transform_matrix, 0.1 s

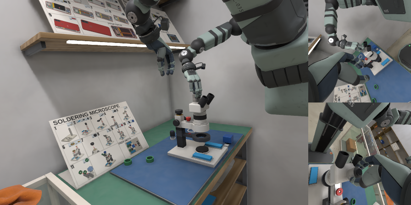R 408 -23 296, 1 0 -100, -68 73 -1, 28, tips 12 19 105, 20 59 105, 6 60 105, -8 34 54. L 396 200 414, 0 -1 -100, -8 100 -1, 30, tips 12 -18 105, 20 -60 105, 5 -61 105, -9 -34 55. Base. Camera 41 677 420, 65 -74 -18, -76 -65 -11
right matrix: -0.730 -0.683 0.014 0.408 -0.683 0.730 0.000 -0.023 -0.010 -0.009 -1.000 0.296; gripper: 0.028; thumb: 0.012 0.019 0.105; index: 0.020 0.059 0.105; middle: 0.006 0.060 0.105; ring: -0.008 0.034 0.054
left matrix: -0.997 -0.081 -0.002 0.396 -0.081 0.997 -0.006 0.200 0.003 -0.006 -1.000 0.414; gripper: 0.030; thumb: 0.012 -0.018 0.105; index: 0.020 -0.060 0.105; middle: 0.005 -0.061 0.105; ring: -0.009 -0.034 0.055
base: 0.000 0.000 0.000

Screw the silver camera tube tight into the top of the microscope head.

right matrix: -0.813 -0.582 0.012 0.407 -0.582 0.813 -0.003 -0.023 -0.008 -0.009 -1.000 0.296; gripper: 0.012; thumb: 0.014 0.037 0.100; index: 0.019 0.052 0.104; middle: 0.005 0.053 0.103; ring: -0.008 0.034 0.052
left matrix: -0.997 -0.081 -0.002 0.396 -0.081 0.997 -0.005 0.200 0.003 -0.005 -1.000 0.414
